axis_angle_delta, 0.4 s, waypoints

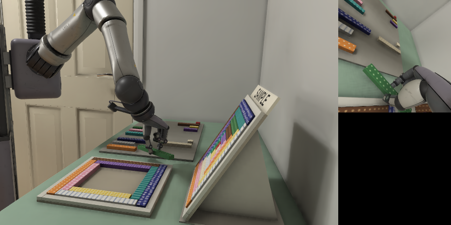R 325 -501 50, -1 -4 -100, 96 26 -2, 6, tips 13 26 105, 13 54 106, 5 36 54, -8 34 49. Base. Camera 18 -1165 302, 46 87 -19, 89 -46 3

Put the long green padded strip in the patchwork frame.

position: -4.1 -3.4 0.0; rotation: -0.07 -0.01 -1.00 20.7; gripper: 0.0; thumb: 0.1 1.0 -0.3; index: 0.1 -1.0 -0.3; middle: 0.0 0.1 -0.1; ring: 0.0 0.1 -0.2
base: 0.0 0.0 0.0
